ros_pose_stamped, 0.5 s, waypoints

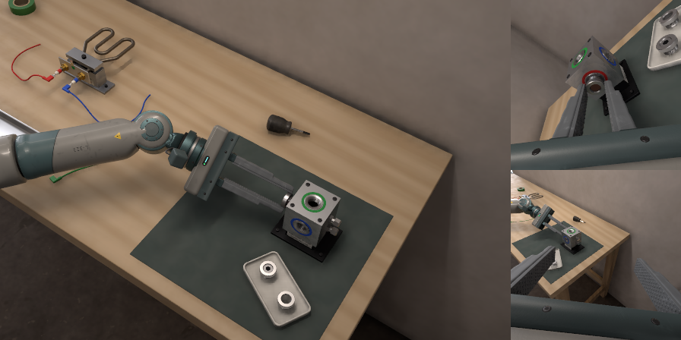R 440 -561 335, 73 54 -43, 57 -82 -6, 128. L 697 -165 64, 17 -94 -28, -78 5 -63, 29. Camera 125 -377 906, 56 26 -78, 48 -87 5
right_pose: {position: {x: 0.4397, y: -0.5614, z: 0.3347}, orientation: {x: -0.812, y: -0.236, z: -0.500, w: 0.185}}
right_gripper: {position: 0.1280}
left_pose: {position: {x: 0.6972, y: -0.1652, z: 0.0644}, orientation: {x: 0.396, y: -0.697, z: 0.564, w: 0.200}}
left_gripper: {position: 0.0287}

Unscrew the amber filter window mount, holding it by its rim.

right_pose: {position: {x: 0.4395, y: -0.5632, z: 0.3343}, orientation: {x: -0.812, y: -0.236, z: -0.501, w: 0.185}}
left_pose: {position: {x: 0.6962, y: -0.1653, z: 0.0630}, orientation: {x: 0.631, y: -0.526, z: 0.263, w: 0.506}}
left_gripper: {position: 0.0000}
